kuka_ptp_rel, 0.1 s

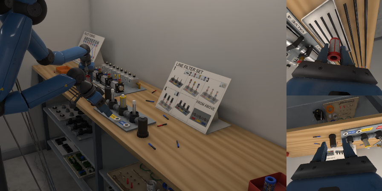R joints 1 -33 139 1 -71 -1, 354 -219 166, 57 0 -82, 0 100 0, 49. L joints 23 30 63 -8 -78 30, 606 477 89, 17 22 -96, -80 60 -1, 38. Torso joints 818. Base. Camera -237 -1327 711, 55 76 -35, 81 -58 0

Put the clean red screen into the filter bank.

R: PTP_REL {A1 -0.20, A2 0.02, A3 0.00, A4 -0.14, A5 -0.02, A6 0.19}
L: PTP_REL {A1 -2.17, A2 -2.16, A3 5.14, A4 0.59, A5 -2.69, A6 -3.12}
L: GRIP(25.3)
